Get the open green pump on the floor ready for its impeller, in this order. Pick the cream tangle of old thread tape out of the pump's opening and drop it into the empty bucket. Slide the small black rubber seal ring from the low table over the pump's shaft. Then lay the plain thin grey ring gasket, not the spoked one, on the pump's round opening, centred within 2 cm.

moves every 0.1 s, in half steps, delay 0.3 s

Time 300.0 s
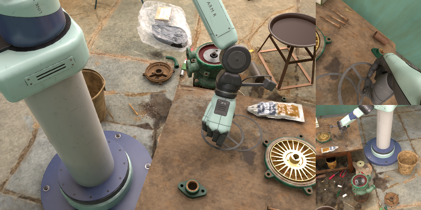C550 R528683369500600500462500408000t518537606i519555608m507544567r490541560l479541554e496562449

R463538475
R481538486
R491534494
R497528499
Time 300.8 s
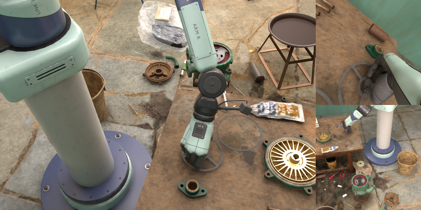C550 R515694360500600500462500408000t518537606i519555608m507544567r490541560l479541554e498569444

Ri500499499m500500501r500500501l500500501
Rt500501500i500499500m500500501r500500501
Rt500499500i500501500m500500499r500500499l500500499
Rt500496501i500503500m500500499r500500499l500500499
Rt500494501i499506500
Rt500491501i499509500m500499503r500500502l500500502
Rt500491501i499509500m500499505r500498503
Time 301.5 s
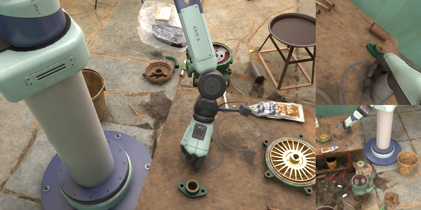C550 R515695360500600500462500408000t518537606i519556608m507544567r490541560l478541554e498571444

Rt500492501i499505500m499500506r500498504
Rt500495501i500500501l500500502
Rr500500502
Rt500499500m500500501r500500502
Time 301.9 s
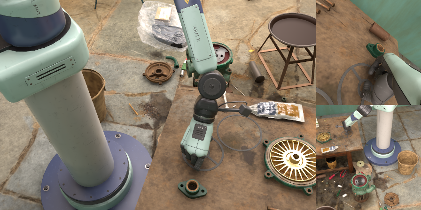C550 R515695360500600500462500408010t518529606i518565607m507543571r490540562l478541555e498571444

Rt500501499m500500501l500500501
R500500500t500502500i500499500r500501502
R500494500t500504500l501498502
R501486502t500504500i500499500
R502476503t500503500l501500501
R505470507l500500501
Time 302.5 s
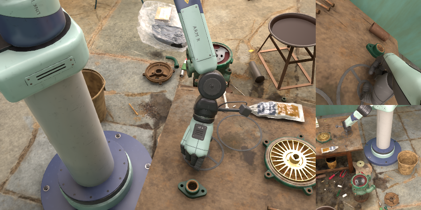C550 R515695360500600500462500408012t518527606i518564608m506544574r490540565l478541557e498571444

R509466513500496500500
R512464521500490500500
R517472527500478500500t500501499i500497499r500500499l500500499
R517484527500466500500t500499500i500499500l501500500
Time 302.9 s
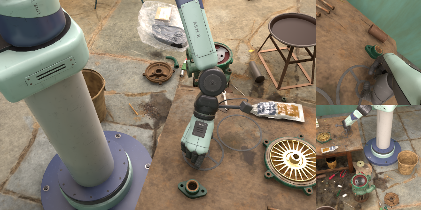C550 R516692361500600500462500407008t518530606i518564608m506544574r490540566l479540559e498568445

R518494529500458500500t500502499i500497499l501500499
R515498529500456500500t500500501i500501500r500500501l500500501
R517500532500456500500
R517500532500456500500
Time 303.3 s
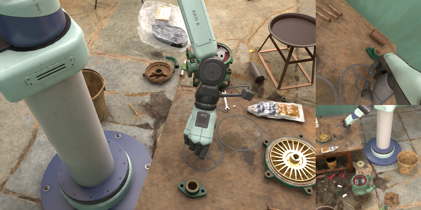C550 R518687365500600500473500404007t518531606i518562608m506544574r490540566l478539559e496563449

R519500531500456500500
R519498531500454500500
R518498529500454500500r500500499
R519498531499456498500
